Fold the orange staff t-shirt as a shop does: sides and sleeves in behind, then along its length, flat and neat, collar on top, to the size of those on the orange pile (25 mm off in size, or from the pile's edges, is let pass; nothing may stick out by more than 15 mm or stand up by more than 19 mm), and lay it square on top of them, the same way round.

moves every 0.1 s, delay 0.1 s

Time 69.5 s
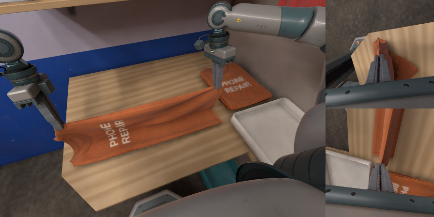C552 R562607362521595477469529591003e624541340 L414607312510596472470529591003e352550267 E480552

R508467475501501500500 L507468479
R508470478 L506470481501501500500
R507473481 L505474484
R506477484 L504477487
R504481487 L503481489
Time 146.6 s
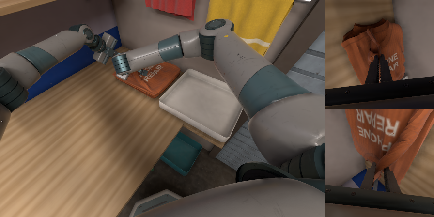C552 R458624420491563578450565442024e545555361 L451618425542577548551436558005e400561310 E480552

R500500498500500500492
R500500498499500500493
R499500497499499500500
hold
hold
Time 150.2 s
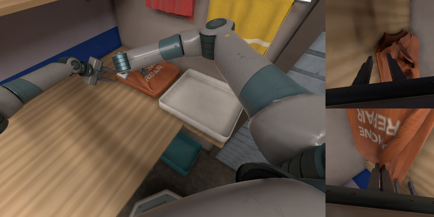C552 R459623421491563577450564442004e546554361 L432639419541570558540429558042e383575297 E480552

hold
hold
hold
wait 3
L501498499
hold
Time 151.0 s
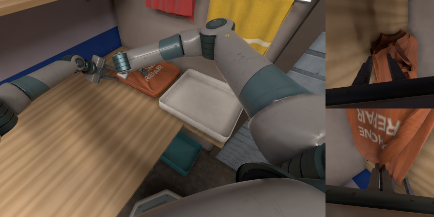C552 R459623421491563577450564442004e546554361 L434638422541570559539429558042e387576300 E480552

hold
L501500499
L500502499
L500505499
L500506499499501501500
L500507498
L501506498
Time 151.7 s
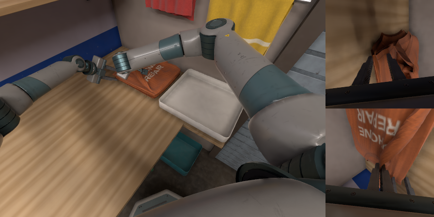C552 R459623421491563577450564442004e546554362 L434640422541570558540429558042e388576300 E480552

L501505498500500500500
L501504499
L501503498
L500503498
L501503498
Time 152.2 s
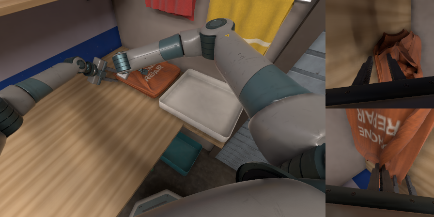C552 R459623421491563577450564442004e546554361 L434642422541571558540429558042e389578300 E480552

L500502499
L501502499
hold
L501499498
hold
hold
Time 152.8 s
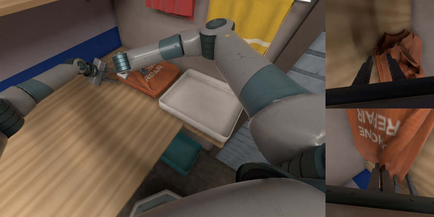C552 R459623421491563577450564442004e546554362 L434643422541570558540429558042e389579300 E480552

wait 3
L500499497
L498500496
L497500493500500501500
L495500492
L494500490
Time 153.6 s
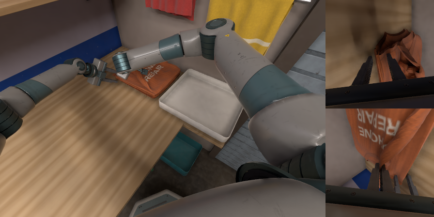C552 R459623421491563577450564442004e546554361 L434643421541570558540429558042e388579300 E480552

L494499490
L495500490
L495499492499500500493
L497498494
L499499497499500501492
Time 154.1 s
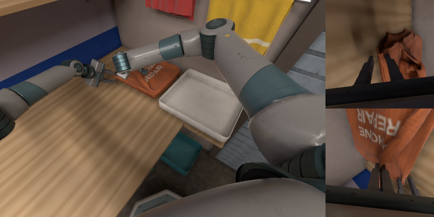C552 R459623421491563577450564442004e546554362 L432643418541570558540429558036e385578297 E480552

L501497499
L502498500499500501492
L502497501
L502498501499500500490
L503496502499500500490
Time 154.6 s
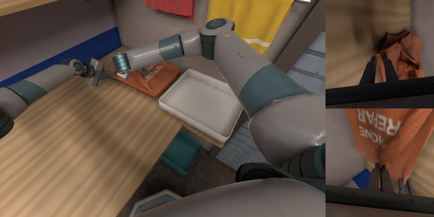C552 R459623421491563577450564442004e546554362 L432641419540570558540429558012e384578298 E480552

L503497502499500500496
L503496502
L503497502
L503496502
L503496501
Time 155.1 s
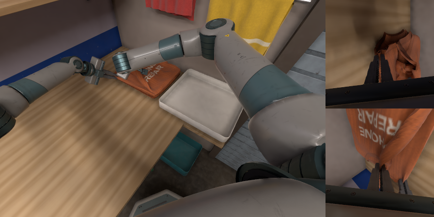C552 R459623421491563577450564442004e546554362 L432640420541571558540429558007e385577298 E480552

L502496500500500500495
L502497500
L500500499500500501500
hold
hold
hold
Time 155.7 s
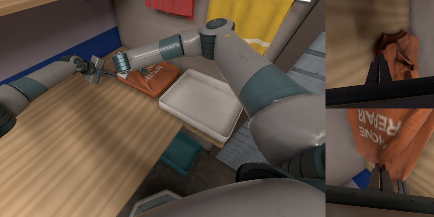C552 R459623421491563577450564442004e546554362 L433639420540571558540429558004e386576299 E480552

R501497499500501500500 L499499496500499500500
R501496499500502500500 L498498493
R502493499500503500500 L495495489501499500500
R502491498500504500500 L492493486501498499500
R503488498500505500500 L490490481502498499500
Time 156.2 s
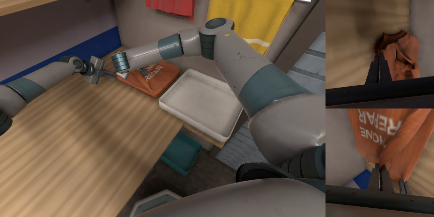C552 R459622421492563577449564443004e545554361 L432638419540570559540429558004e384576298 E480552

R504486497500506500500 L489488478502497498500e475493482
R505484497500508500500 L487486474503497498500
R505482497500509500500 L486484471503497498500
R505482496500510500500 L485485467503497498500
R505482496500510501500 L484485465503496498500
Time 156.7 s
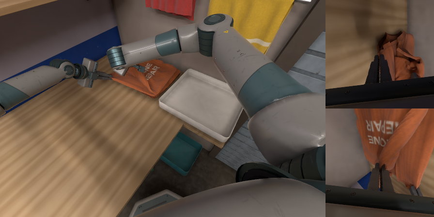C552 R460617420499563578444564447004e543551361 L427634410539568563536426557004e374573290 E480552

R505483496498510503500 L484487464502495498500
R505483496496509507500 L484488463501493498500
R505484496492508512500 L485490463498492499500
R505484495489507517500 L486490462496490500500
R505484494486506520500 L486490461495489501500
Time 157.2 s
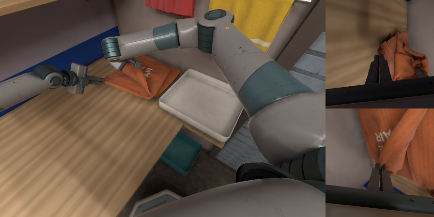C552 R462611419504567574434557452004e542549361 L421630397535566567530425559004e362570277 E480552

R504484493485506521500 L486490461495488502500
R503484492485506522500 L486491460494487502500
R501485491485506522500 L486492460494487502500
R501486490485506522500 L487493459494487501500
R501486489485505522500 L487493458494487502500
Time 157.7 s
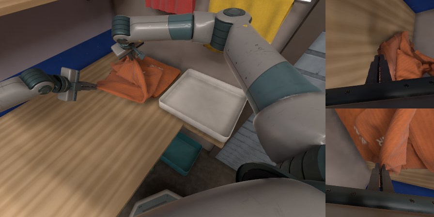C552 R463606416489579560418527449004e553548362 L415627382522571566521430568004e355568268 E480552

R501487488485505523500 L487493457494487502500e488493480
R500488488485505523500 L487494457494487502500e490491483
R500489487484506523500 L486494457494487502500
R499490487484506522500 L487496456494487501500
R499492487484506522500 L485496455494487501500
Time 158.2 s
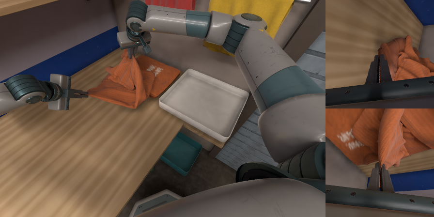C552 R462602412469583545412492454004e565551362 L410625366510576564510436576004e349565259 E480552

R499494486485506521500 L485497454493487501500
R499495486488508517500 L484498454493487500500
R500497485491511512500 L484498454493487498500
R498498484494514506500 L484499453493487495500
R497499483496516502500 L483499452493487493500
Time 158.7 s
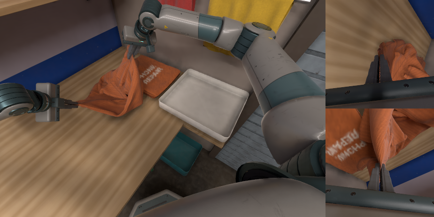C552 R462600407454581536412465467004e574557361 L404624349500581558497442581004e345563250 E480552

R496499481496517499500 L483499451493488492500
R496499480497518498500 L483499451494488492500
R495499478497518498500 L483499451494487492500
R495499477497518498500 L483499450493487492500
R494498475497518498500 L482499449493487492500
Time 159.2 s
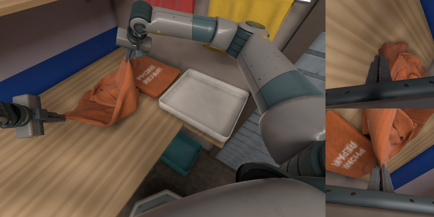C552 R460600400463583541407465489004e570556362 L397624331499586551477450583004e341562236 E480552

R493498475497518498500 L482499449493487492500
R493499473497518497500 L481499448493487492500
R492499472497518497500 L481499448493487493500
R492499471497518497500 L481499446493487493500
R491499470497519498500 L481499446493487492500
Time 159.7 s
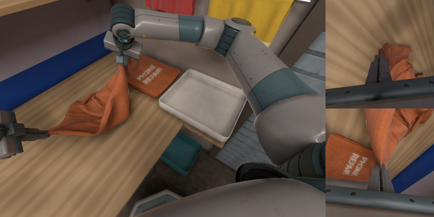C552 R457600391476586545406468513004e559554363 L390624312500590544459460582004e339558217 E480552

R491499470497518498500 L482499446493487492500
R491499469497518498500 L482499447494487492500
R491499471497516497500 L483499450494488493500
R492499473498515498500 L484499454495489494500
R493499476498513498500e470489496 L486499460495491495500
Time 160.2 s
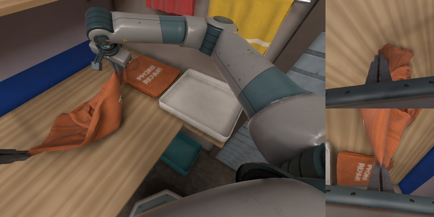C552 R453600380489588546411471535004e545553362 L383624292502593537442471576004e340553195 E480552

R494499480498511498500e475487497 L488499466496493495500
R496499484498509499500e481483496 L491498473496494496500
R497499487498507499500e486485497 L493498479497495497500
R499499492 L496499486
R500499495
